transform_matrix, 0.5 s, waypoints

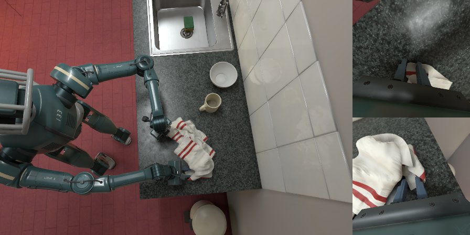R 677 144 17, 57 34 -75, 52 -85 1, 22. L 452 259 13, -3 1 -100, 15 99 1, 26. Camera 641 109 1153, -14 22 -97, 86 52 -1
right matrix: 0.638 0.522 0.566 0.677 0.397 -0.853 0.339 0.144 0.660 0.008 -0.751 0.017; gripper: 0.022
left matrix: -0.989 0.148 -0.026 0.452 0.148 0.989 0.015 0.259 0.027 0.011 -1.000 0.013; gripper: 0.026

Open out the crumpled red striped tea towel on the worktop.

right matrix: 0.642 0.522 0.562 0.677 0.394 -0.853 0.342 0.143 0.658 0.002 -0.753 0.013; gripper: 0.000
left matrix: -0.988 0.150 -0.033 0.453 0.150 0.989 0.005 0.261 0.033 0.000 -0.999 0.010; gripper: 0.000
